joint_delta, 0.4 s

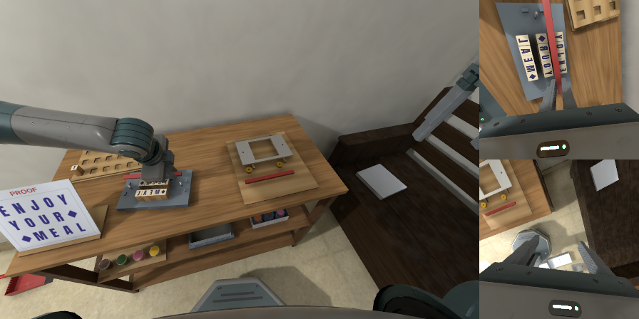R joints 122 82 -89 121 -68 115 -119, 388 -473 325, 0 0 -100, -30 -96 0, 102. L joints 98 46 -111 135 63 -76 4, 516 204 80, 33 0 -95, 95 1 33, 13. Torso joints 667. Base. Camera 132 -6 589, 65 -4 -76, -6 -100 0

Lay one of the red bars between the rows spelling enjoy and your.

L487499495497484503503495
